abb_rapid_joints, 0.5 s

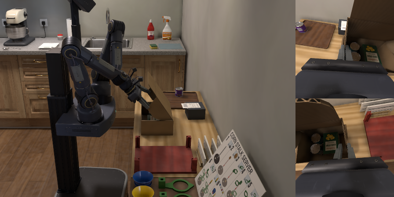R joints -34 -5 -24 139 -81 21 72, 404 -202 183, 67 5 -74, 5 -100 -2, 16. L joints -46 30 7 139 -107 65 147, 394 46 171, 88 9 -47, 11 -99 2, 2. Torso joints 476. Base. Camera 528 -1898 938, -6 92 -39, 100 7 0
T_ROB_R: MoveAbsJ [-33.7,-4.9,-23.5,139.3,-81.4,20.7,72.1], vmax, fine, tool0;
T_ROB_R: g_MoveTo 15.9;
T_ROB_L: MoveAbsJ [-46.3,30.1,7.3,139.1,-106.8,65.4,146.7], vmax, fine, tool0;
T_ROB_L: g_MoveTo 1.8;
Set_torso [476.2];
Set_base [0.0,0.0,0.0];

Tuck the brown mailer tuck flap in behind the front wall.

T_ROB_R: MoveAbsJ [-48.3,-13.2,-22.1,121.4,-39.9,55.7,36.0], vmax, fine, tool0;
T_ROB_R: g_MoveTo 15.8;
T_ROB_L: MoveAbsJ [-45.7,29.7,7.2,138.9,-106.4,63.9,145.6], vmax, fine, tool0;
T_ROB_L: g_MoveTo 0.0;
Set_base [0.1,0.2,0.0];
